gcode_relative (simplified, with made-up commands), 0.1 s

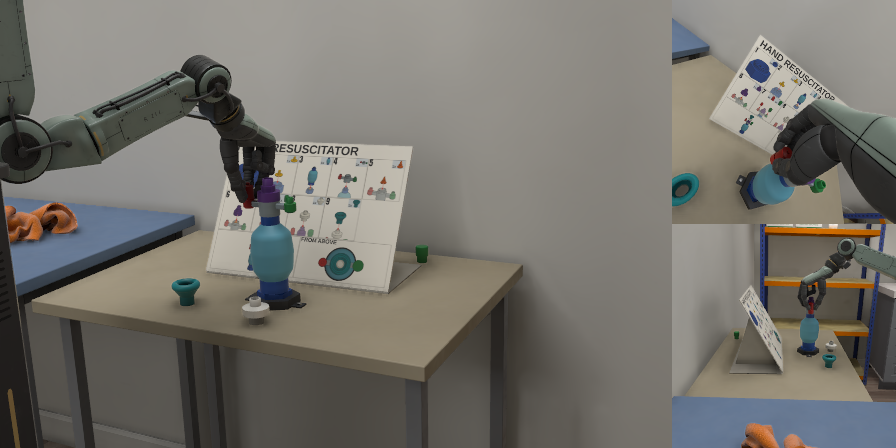R 492 -150 980, 4 0 -100, 100 -7 3, 10, tips 19 39 148, 30 67 149, 7 69 148, -13 51 67. Base. Camera -890 -992 1328, 87 42 -25, 42 -91 -4

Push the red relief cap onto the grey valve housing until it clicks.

G91 G1 X0.7 Y0.5 Z-2.3 A0.0 B0.0 C0.0 S0.0
